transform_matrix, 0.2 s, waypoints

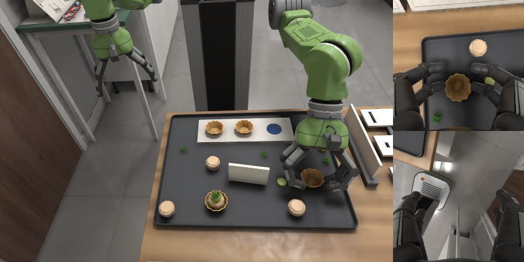R 400 -216 987, 0 0 -100, 42 -91 0, 126, tips 18 -74 147, 18 74 147, -18 74 147, -18 -74 147. L 650 244 904, 53 -3 -85, -6 -100 0, 38, tips 18 26 131, 18 -28 131, -18 -29 131, -18 29 131. Base. Camera 961 86 1413, -66 -15 -73, -12 99 -10
right matrix: 0.906 0.424 0.002 0.400 0.424 -0.906 0.003 -0.216 0.003 -0.002 -1.000 0.987; gripper: 0.126; thumb: 0.018 -0.074 0.147; index: 0.018 0.074 0.147; middle: -0.018 0.074 0.147; ring: -0.018 -0.074 0.147
left matrix: 0.847 -0.062 0.528 0.650 -0.053 -0.998 -0.032 0.244 0.529 -0.001 -0.849 0.904; gripper: 0.038; thumb: 0.018 0.026 0.131; index: 0.018 -0.028 0.131; middle: -0.018 -0.029 0.131; ring: -0.018 0.029 0.131
base: 0.000 0.000 0.000

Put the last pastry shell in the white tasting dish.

right matrix: 0.906 0.424 0.003 0.400 0.424 -0.906 0.002 -0.216 0.004 -0.001 -1.000 0.987
left matrix: 0.847 -0.067 0.528 0.647 -0.057 -0.998 -0.034 0.243 0.529 -0.002 -0.849 0.915; gripper: 0.037; thumb: 0.018 0.027 0.131; index: 0.018 -0.027 0.131; middle: -0.018 -0.026 0.131; ring: -0.018 0.025 0.131
